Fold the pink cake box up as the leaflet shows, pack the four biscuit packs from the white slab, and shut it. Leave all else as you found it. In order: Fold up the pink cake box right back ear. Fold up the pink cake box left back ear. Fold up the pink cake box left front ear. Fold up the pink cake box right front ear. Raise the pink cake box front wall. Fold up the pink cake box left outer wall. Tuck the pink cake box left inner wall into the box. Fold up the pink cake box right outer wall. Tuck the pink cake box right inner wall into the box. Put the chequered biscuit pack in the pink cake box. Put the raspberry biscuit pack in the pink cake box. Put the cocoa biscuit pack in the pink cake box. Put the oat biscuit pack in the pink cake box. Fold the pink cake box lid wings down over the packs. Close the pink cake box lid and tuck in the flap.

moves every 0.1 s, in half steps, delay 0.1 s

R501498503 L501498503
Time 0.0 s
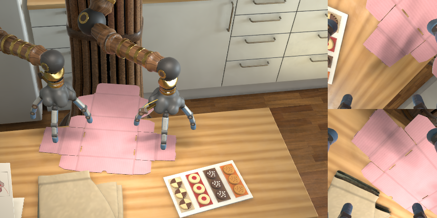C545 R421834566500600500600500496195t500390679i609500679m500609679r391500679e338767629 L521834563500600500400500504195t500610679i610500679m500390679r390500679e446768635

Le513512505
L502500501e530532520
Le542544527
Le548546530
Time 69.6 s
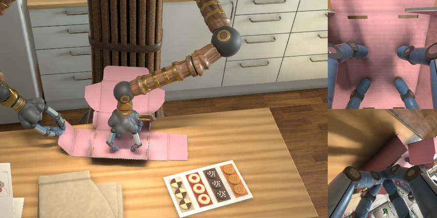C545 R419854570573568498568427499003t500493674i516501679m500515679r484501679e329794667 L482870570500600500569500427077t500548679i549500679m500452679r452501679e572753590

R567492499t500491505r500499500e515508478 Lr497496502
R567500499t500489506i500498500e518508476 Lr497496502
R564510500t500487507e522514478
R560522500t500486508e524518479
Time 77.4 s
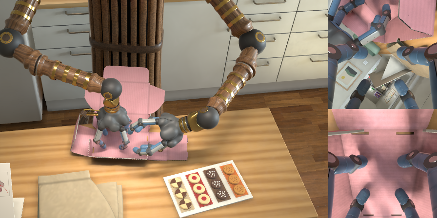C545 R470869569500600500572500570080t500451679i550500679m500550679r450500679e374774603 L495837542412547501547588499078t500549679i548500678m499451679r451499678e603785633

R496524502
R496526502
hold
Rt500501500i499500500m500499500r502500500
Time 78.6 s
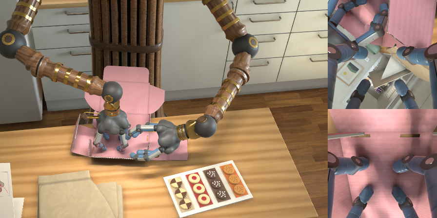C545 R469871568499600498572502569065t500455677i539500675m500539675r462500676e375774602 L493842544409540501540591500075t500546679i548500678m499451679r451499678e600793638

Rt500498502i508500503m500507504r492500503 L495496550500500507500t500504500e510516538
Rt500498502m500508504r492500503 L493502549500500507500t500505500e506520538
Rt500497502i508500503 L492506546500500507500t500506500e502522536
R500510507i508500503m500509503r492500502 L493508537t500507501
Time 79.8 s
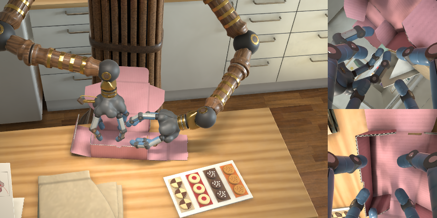C545 R467848561500598479571515568080t500450679i549500679m500550679r450500679e367762600 L493842557406535500535594499077t500548678i548500678m499451679r451499678e604796649

R498538467491500499500
R498560487t500498500i502500500m500502500r498500500
R498568503e513530510 Lt500508502
R499564511i502500500e510528510
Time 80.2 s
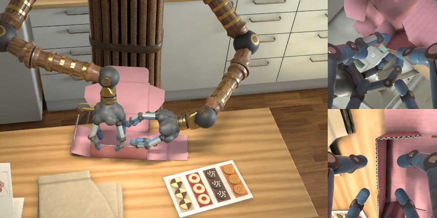C545 R467857554500597474571518567081t500449679i550500679m500550679r450500679e369767601 L492842557406535500535594500077t500548679i548500678m499451679r451499678e604796649

R498554515
R498544512 Lt500508501
R498536508
R498528503 L501496510500502500500
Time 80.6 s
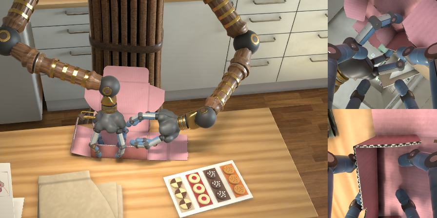C545 R467868557500597474571518567083t500448679i551499678m500551678r449500679e371772603 L492841557406535500535594500078t500549679i548500678m499451679r451499678e604796649

L513470526501502491500
Ri503503502m502503502 L519456548501500487500e552460525
R497520498i504504503m502504503 L515470578501500489500t500496499e552468550
Ri505504503m502505503 L506488598501500494500t500493499e541486569
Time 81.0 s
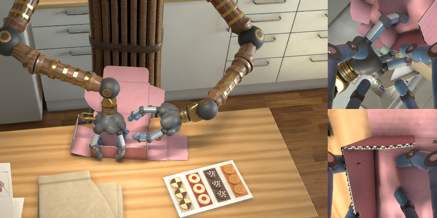C545 R467869557500597476571517568082t500448679i549497677m499549677r448500679e371772603 L496836565409542500542591499085t500556680i548500678m499451679r451499678e613789656

Rt500503499i499503501m502499501r505500499 L503494603e533490574
Rt500506499i494503500m501495500r509500498 L503496603499502497500e532486573
L504498601500502496500e528482571
Rr507501498 L501508599502502497500e523484568
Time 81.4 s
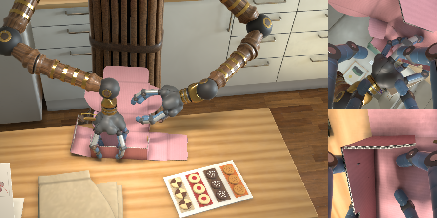C545 R467869557500597476571517568078t500450678i547498676m498547676r451499678e371772603 L497835587411545499545589499079t500549679i548500678m499451679r451499678e620786674

Ri499502501m502499501r504501499 L495528594502502497500
Rt500502500i502502502m501501502r503501500 L490542575
Rt500501500i503502502m501503502r501501500 L488548541
Ri504502502 L488542514
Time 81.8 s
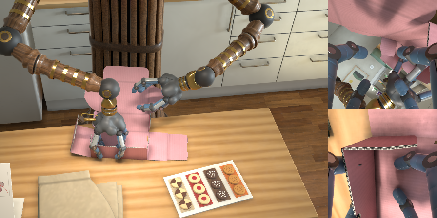C545 R467869557500597475571517568073t500451678i543498676m499544676r453499678e371772603 L496842605412547500547588500078t500549679i549500678m499451679r451499678e621787685

Rt500500501i505502503m502505503r500501500 L495522501
L497506501
Ri506502503r499501500
Rt500500499m501505503
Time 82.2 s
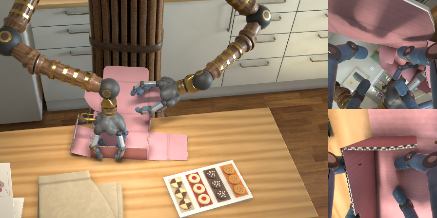C545 R467869557500597475571517568074t500450679i544498676m499544676r452499678e371772603 L495846606412547500547588500078t500549679i549500678m499451679r451499678e620789685

Rt500500499m501506503 L499498490
L498502464506498501500
L498500443516494504500
L500490440524490507500e488510452
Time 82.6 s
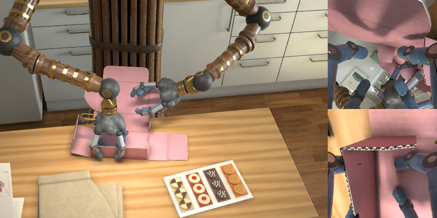C545 R467869557500597475571517568074t500450679i543498676m498544676r452499678e371772603 L495846601411546501546589504078t500549679i549500678m499451679r451499678e618791679

L504486440528486507500e491504456
R498516503 L503490442532484509500t500505501e486508460
L502496441531484511500t500506501e481514461
L501502443531484511500t500506501e478516462
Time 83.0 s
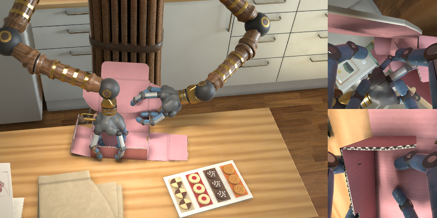C545 R467869557500597475571517568075t500449679i543498676m498544676r451499678e371772603 L496843588409541502539587529074t500545678i549500678m499451679r451499678e616791670

L501508445531486511500t500507501
L503512451528488511500t500508501
L502516457525490509500t500509502
L502518464522490510500t500509502
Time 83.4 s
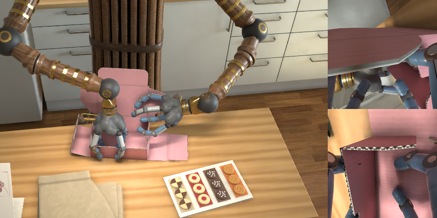C545 R467869557500597475571517568075t500449679i543498676m498544676r451499678e371772603 L496843576406534502530579553074t500545678i549500678m499451679r451499678e612793662

L502518471522490510500t500510502
L498518480520492509500t500510502e482514483
L494516487513494505500e486512485
L494516494502498504500t500509502r496503501e487514495
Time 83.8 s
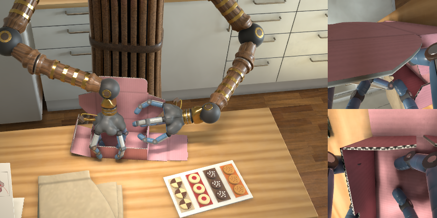C545 R467869557500597475571517568074t500450679i543498676m498543676r451499678e371773603 L497845570404529502523570567077t500548678i549500678m499451679r457496677e609794657

R497510501i504501502m501504502 L497516498t500509502r492505502e486516501
R498494499i501500500m500501500r500501500 L497514501496500502500r490506502
R497468494i508502504m502507504r499501501 Lr489507503
R499432486 Li500501501r488508503
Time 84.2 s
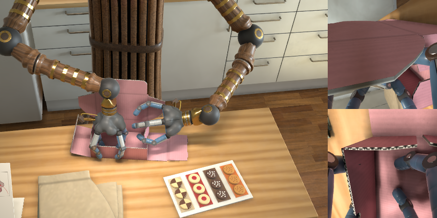C545 R467868556500597475571518568076t500450678i545499676m498545676r451500678e370771602 L496845570404529502522570568078t500549679i549500678m499451679r458496677e609794657

R494406483t500504500i500501502m501500502r503500500e485450482 Lr487508503
R483400490501500498500t500509500i495500500m500495500r505500500e473444487 Lr486509502
R465410501504500493500t500511501i490500500m500490500r510500500 Lr486509502
R443430516510498483500t500511501i488500500m500487500r512500500 Lr485510502
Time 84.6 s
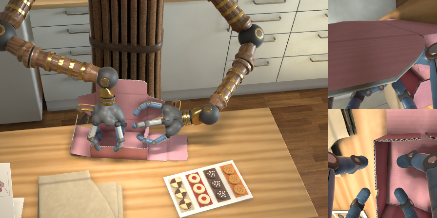C545 R465849554501597474572517567070t500456679i546500679m500546679r454500679e363761601 L496845570404529501523570567079t500550679i549500679m499451679r456497678e609794657

R429452528517496475500t500510500i488500500m500488500r512500500 Lt500507502i501500500r484510502
R425468531520496470500t500506498i492500497m500492497r508500497 Lr483510502
R427478532518496469500t500502500i498500500m500498500r502500500 Lt500506501i501500499r482510501
R428482533518496469500t500502499i497500499m500497499r503500499
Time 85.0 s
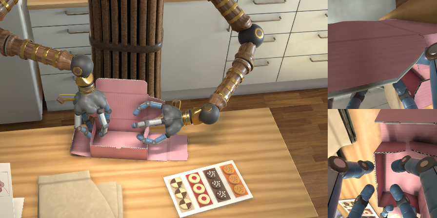C545 R450839560520597485571496570046t500467678i533500678m500533678r466500678e340762617 L496845570404529501523571567079t500550680i549500679m499451679r455499679e609794658

R431486532519496467500t500508497i488500496m500487496r512500496e419520594 Lr481510501
R431494527515496465500t500501500i498500500m500499500r502500500e431526596
R431506520511496465500t500503499i495500498m500495498r505500498 Lt500505500r480510502
R435520513507498463500t500496502i505500503m500506503r495500503 Lr480510502
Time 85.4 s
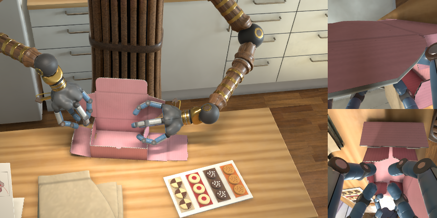C545 R436836566543590496565472570037t500471677i528500677m500527677r472500677e324768639 L496845570404530501523571566079t500550679i549500678m499451679r455499678e609794658

R439530506505500464500 L500518500r479510502
R442540504502500464500i504500502 Lt500505501r479510502
R451550502501500466500 Lt500504501i500500501r478510502
R463568500501500466500e527574562
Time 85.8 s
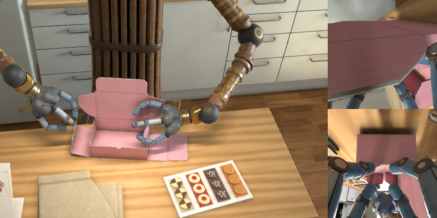C545 R424843568566575498554453570044t500468678i532500679m500532679r469500679e323782659 L496845570405530501523571566079t500550679i549500678m499451679r454499679e609794658

R479584500500500468500e541574542
R497596501500500472500e552574525 Lr478511501
R509584501499500481500e551560511 Lr477511501
R509546501e529530502 Lt500503501i499500499
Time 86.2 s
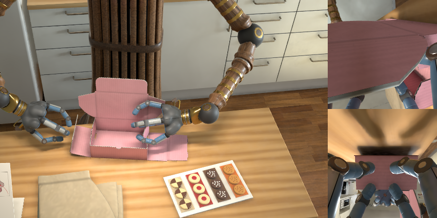C545 R421861568582557499542442570044t500468679i532500679m500532679r468500679e333798665 L495845570405530501523571566079t500550679i549500679m499451679r453499679e609794658

R502512501500500500500e504506500
Re497498498 Lr476511501
Lr476512501
Li501500500
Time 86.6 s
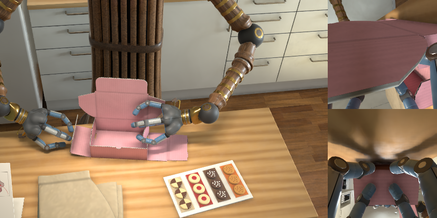C545 R421864568583556499540441570044t500468679i532500679m500532679r468500679e334799665 L495845570405530501523572566079t500550679i548500678m499451679r453499679e609795658

R503500499 Lr476512501
R515500502500502500500 L503518499504500505500t500502501
R530502503 L502518501507500504500
R533504503 Li501500501r475512501
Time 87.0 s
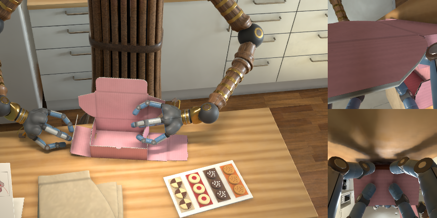C545 R423864568583556498541441570044t500468679i532500679m500532679r468500679e335800666 L495845570405530501523571566079t500550679i548500678m499451679r453499679e610794658

R530504501 L503518499
R522492501
R518476501t500501500i499500500m500499500r502500500e493490496 Lt500502500r475513501
R514468499499500502500i497500499m500498499r503500499e488484493 Lr474513501
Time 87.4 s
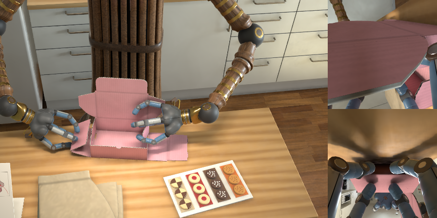C545 R429863568583556498541441570044t500468679i532500679m500531679r468500679e335800665 L495845570405530501523571567078t500549679i549500679m499451679r453499679e610794658

R519468499500500504500t500506498i490500496m500490496r510500496e489484491
R523470500499500506500t500514493i479500490m500479490r520500490e489484487
R526474499500500507500t500520489i471500483m500471483r528500483 Lt500502500
R531478499500502507500t500514492i478501487m500480488r520500488
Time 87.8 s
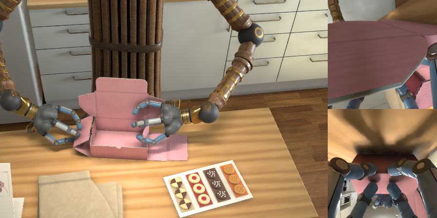C545 R433857568581559498543443570020t500478674i520499674m500518673r482500673e333796662 L495845570405530501523571567078t500549679i549500679m499451679r452500679e610794658

R533482498499502509500t500505497i490501494m500492495r508500495
R535486499500500507500t500499502i499502502m500500502r500502502 Lt500501501r473513501
R535488499500500504500t500496504i504502504m500504504r495502504
R537490500t500492505i509502506m500509506r491502506
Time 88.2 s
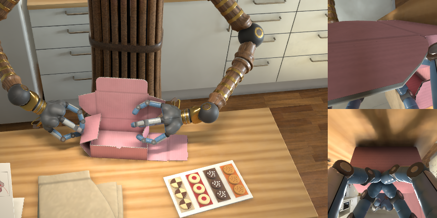C545 R440853568577563498547445569008t500484671i511499670m500511670r489499669e333794657 L495845570405530501523571566078t500549679i549500679m499451679r452500679e610794658

R536496502t500491505i511501506m500510506r489501506e507496479
R525500501t500496503i509501506m500505504r495500504e504496484
R509502501500500500500t500501500i505500503m500501501r500500501e504500493 Lt500502500
R500502500e503502499
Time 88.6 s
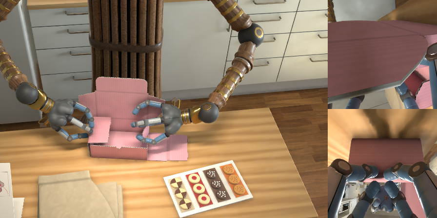C545 R446852568577564497547446570024t500476677i519500674m500520676r480500676e333793655 L495845570405530501523571566078t500549679i549500679m499451679r452500679e610794658

Rt500503499i499500500m500497499r503500499e503502499 Lr473513500
Rt500503499i498500499m500496498r504500498 Lt500502500
Rt500503499i497500499m500495498r504500498
Rt500503499i495500499m500495498r505500498
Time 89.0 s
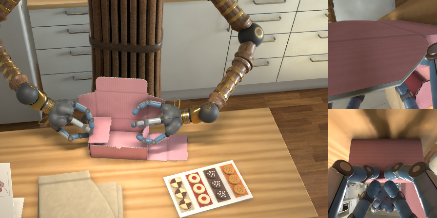C545 R445853568577564498547446570017t500480675i518500674m500516674r484500674e334793655 L495845571405530501523571566078t500549679i549500679m499451679r452500679e609794658

Rt500500501i499500501m500500501r499500501 Lr473512500
Rt500497502i502500502m500503502r496500503
Rr496500502
Ri502500501
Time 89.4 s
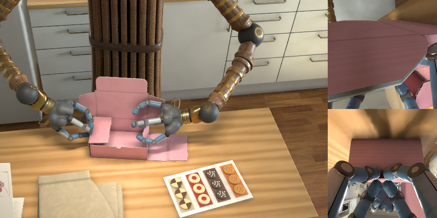C545 R445852568577564498547446570017t500479676i517500675m500516675r483500675e334793655 L495845571405530501523571566078t500549679i549500679m499451679r452500679e610794658

Rt500502499i499500500m500498499r502500499 Lr472512501
Rt500503499i498500500m500497499r504500499
Rt500504499i497500499m500495498r505500498
Rt500502499i498500499m500498499r502500499
Rt500499501i501500501m501501501r499500501
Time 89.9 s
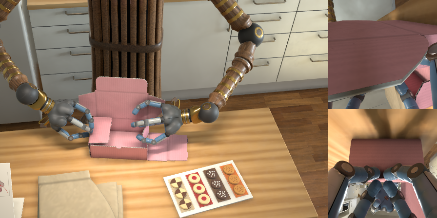C545 R445852568577564497547446570015t500481676i516500675m499515675r484500675e334793655 L495845571405530501523571566078t500549679i549500679m499451679r452500679e610794658

Rt500498501i501500500
hold
Ri501500500
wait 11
Lr472512501
hold
Lt500502501
hold
hold
hold
hold
hold
hold
hold
Lr473513501
Lt500501500
hold
Lr474512501
hold
hold
Lr475513500
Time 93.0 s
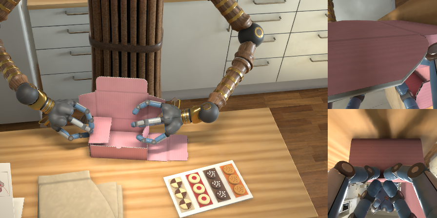C545 R445852568577564497547446570016t500480677i517500675m499516675r484500676e334793655 L495845571405530501523571566078t500549679i549500679m499451679r451500679e610794658

hold
hold
hold
Lr475512500
Lt500502499
hold
Lt500502500r475512501
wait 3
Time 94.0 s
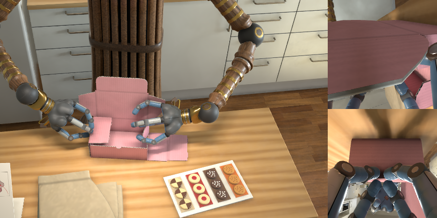C545 R445852568577564497547446570016t500480677i517500675m499516675r484500676e334793655 L495845570405530501523571566077t500548678i549500679m499451679r452500679e610794658

Lt500502501
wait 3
Lt500502501
hold
hold
Lt500502501
